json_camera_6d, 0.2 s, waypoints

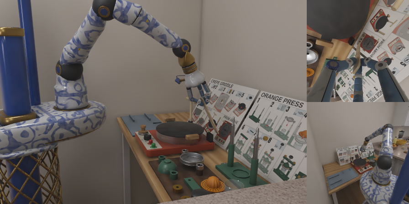R 216 0 1111, 42 85 32, 87 -48 15, 2, tips 0 -11 145, 7 5 144, -6 5 144. Base. Camera 462, 0 -98 -22
{"arm": {"position": [0.216, 0.000, 1.111], "rotation": [-0.277, -0.215, 0.937, 0.866, -0.477, 0.147], "gripper": 0.002, "thumb": [0.000, -0.011, 0.145], "index": [0.007, 0.005, 0.144], "middle": [-0.006, 0.005, 0.144]}, "base": [0.000, 0.000, 0.000]}

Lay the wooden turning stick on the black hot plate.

{"arm": {"position": [0.229, -0.018, 1.111], "rotation": [-0.277, -0.213, 0.937, 0.920, -0.340, 0.195], "gripper": 0.000, "thumb": [0.000, -0.001, 0.140], "index": [0.002, -0.002, 0.140], "middle": [-0.002, -0.002, 0.140]}, "base": [0.000, 0.000, 0.000]}
